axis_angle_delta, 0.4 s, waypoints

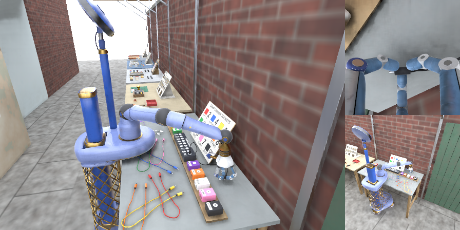R 552 -424 868, 6 -5 -100, 96 28 4, 16, tips 0 -15 131, 15 8 132, -15 8 132. Base. Camera 112 -1262 1618, 17 91 -38, 98 -19 -2

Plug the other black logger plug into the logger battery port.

position: -0.1 -1.5 -0.1; rotation: -0.12 0.04 0.99 24.5; gripper: 0.1; thumb: 0.0 0.1 -0.1; index: -0.4 0.0 -0.2; middle: 0.4 -0.2 -0.2
base: 0.0 0.0 0.0
